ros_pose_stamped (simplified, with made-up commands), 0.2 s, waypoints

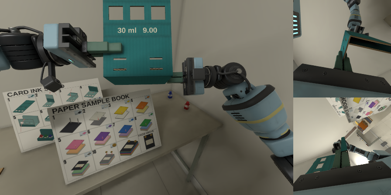R 515 -70 383, 1 100 -1, -55 0 -84, 2. L 472 49 472, -1 -100 2, 83 -2 -56, 2. Base. Head -3 30. Camera 192 -5 504, 86 -5 -51, -5 -100 0
right_pose: {position: {x: 0.5154, y: -0.0703, z: 0.3828}, orientation: {x: -0.679, y: 0.206, z: 0.197, w: 0.677}}
right_gripper: {position: 0.0017}
left_pose: {position: {x: 0.4719, y: 0.0489, z: 0.4718}, orientation: {x: 0.334, y: 0.617, z: -0.631, w: 0.332}}
left_gripper: {position: 0.0020}
base: {forward: 0.0000, left: 0.0000, turn_left: 0.000}
head: {pan: -0.052, tilt: 0.530}

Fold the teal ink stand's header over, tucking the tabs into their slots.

right_pose: {position: {x: 0.5125, y: -0.0732, z: 0.3847}, orientation: {x: -0.679, y: 0.193, z: 0.202, w: 0.679}}
right_gripper: {position: 0.0087}
left_pose: {position: {x: 0.4734, y: 0.0487, z: 0.4700}, orientation: {x: 0.334, y: 0.621, z: -0.628, w: 0.330}}
left_gripper: {position: 0.0000}
